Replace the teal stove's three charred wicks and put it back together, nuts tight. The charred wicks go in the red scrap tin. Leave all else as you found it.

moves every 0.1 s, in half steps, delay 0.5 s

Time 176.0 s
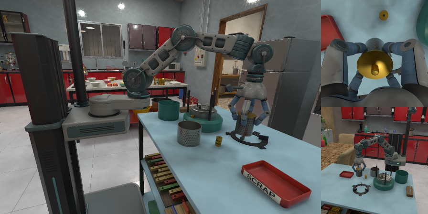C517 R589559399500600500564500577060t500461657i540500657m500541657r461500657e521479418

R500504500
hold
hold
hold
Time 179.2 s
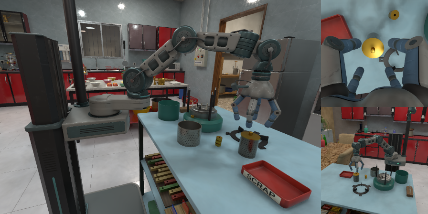C517 R588548398501600500564500577076t500453658i549500658m500548657r452500658e517474420

R451460594501494503500t500513500i487500500m500488500r513500500
R449468598501494503500t500506500i494500500m500488500r511500500
R449476598500494500500t500504500i494500500m500495500r506500500
R450484601500494500500i498500499m500497499r502500499
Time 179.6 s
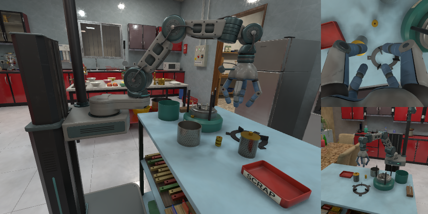C517 R578534415501600500561500579047t500468658i534500658m500534658r466500658e505463432

R450494601501494503500t500505498i493500497m500496497r505500497
R455500590501496503500t500501500i497500500m500498500r502500500
R464506576501496503500
R474506552
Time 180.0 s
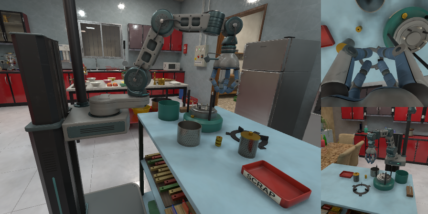C517 R567527434500600500558500582020t500481658i521500658m500521658r480500658e494457442

R485504533500498500500t500499500e487498520
R493502515
hold
hold
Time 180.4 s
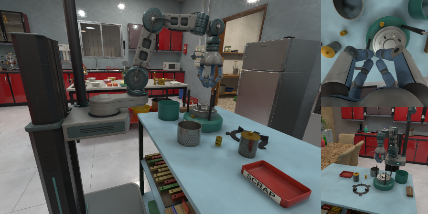C517 R557525454500600500555500584014t500484657i517500657m500518656r483500657e485455450

hold
hold
R501512498
R501526498
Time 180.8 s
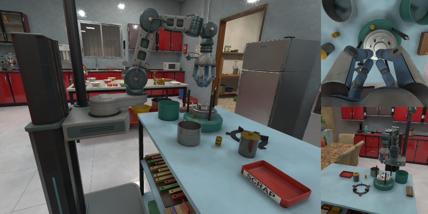C517 R554526460500600500554500584016t500483658i517500658m500518657r483500658e483455453

R501550498
R500570500
R500590500
R500598500
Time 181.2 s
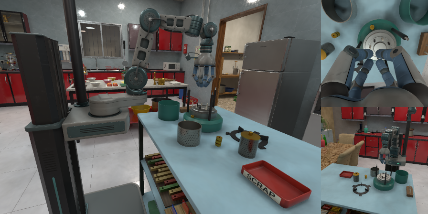C517 R554526460500600500554500584016t500483658i517500658m500518657r483500658e483455453

R498586499
R498566499
R500542500
R500526500
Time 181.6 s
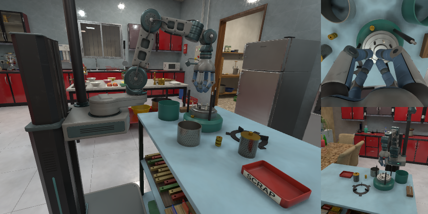C517 R555538459500600500554500584016t500483658i517500658m500518657r483500658e486456453

R500512500
hold
hold
Rt500505500i494500500m500495500r505500500
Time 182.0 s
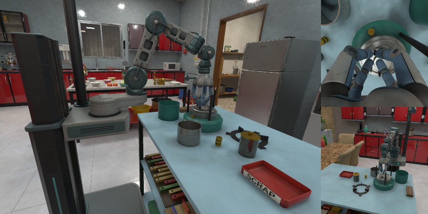C517 R554555459500600500554500584016t500483658i517500658m500518657r483500658e491457454

hold
Rt500505500i494500500m500495500r506500500
Rt500505500i494500500m500495500r506500500
Rt500506500i498500499m500495500r501500500
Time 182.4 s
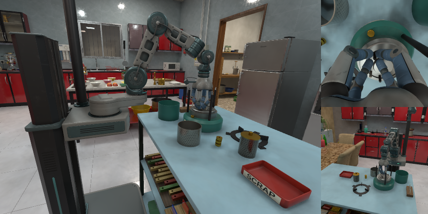C517 R554557459500600500554500584016t500483658i517500658m500518657r483500658e491458454

Rt500502499i496500498m500498499r503500498
Rt500506496i488500494m500490495r511500494
Rt500511493i481500489m500483489r519500489
Rt500514491i477500485m500478486r523500486
